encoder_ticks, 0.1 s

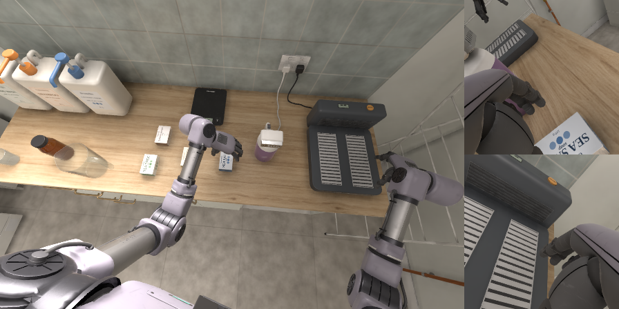R joints 22 23 85 23 -71 -2, 592 -425 140, 0 0 -100, 100 0 0, 96, tips 15 -12 123, 26 105 124, 5 106 125, -16 106 122, -40 102 103. L joints 13 -4 99 34 -101 -68, 464 145 83, 0 -1 -100, -21 98 -1, 88, tips 15 5 124, 25 -98 126, 5 -98 125, -15 -99 122, -38 -96 106. Torso joints 710. Base. Camera 212 20 817, 34 13 -93, 36 -93 0
2299,2306,3018,2312,1244,2026,96,15,-12,123,26,105,124,5,106,125,-16,106,122,-40,102,103,2192,2007,3180,2430,903,1278,88,15,5,124,25,-98,126,5,-98,125,-15,-99,122,-38,-96,106,710,0,0,2048

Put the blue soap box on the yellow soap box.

2298,2306,3019,2312,1244,2026,96,15,-12,123,26,105,124,5,106,125,-16,106,122,-40,102,103,2186,2007,3148,2426,936,1258,82,15,1,124,25,-94,126,5,-94,125,-15,-95,122,-37,-93,108,710,0,0,2048
